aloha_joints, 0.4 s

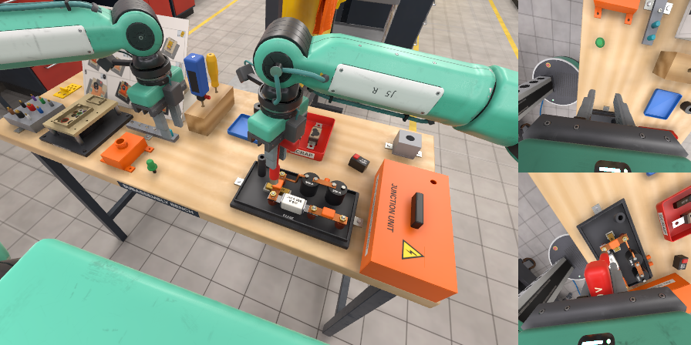R joints 93 5 -83 99 -86 97 -154, 464 105 174, 0 -1 -100, 93 -36 0, 21. L joints 123 68 -119 119 102 -86 -47, 482 355 170, 0 0 -100, 100 -7 0, 34. Torso joints 656. Base. Camera 128 27 542, 60 20 -77, 32 -95 0
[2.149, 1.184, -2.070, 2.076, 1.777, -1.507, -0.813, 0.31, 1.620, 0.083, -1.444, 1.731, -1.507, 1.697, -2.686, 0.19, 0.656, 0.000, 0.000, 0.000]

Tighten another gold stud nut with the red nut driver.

[2.149, 1.184, -2.070, 2.076, 1.777, -1.507, -0.813, 0.31, 1.613, 0.084, -1.451, 1.735, -1.516, 1.690, -2.683, 0.00, 0.656, 0.000, 0.000, 0.000]
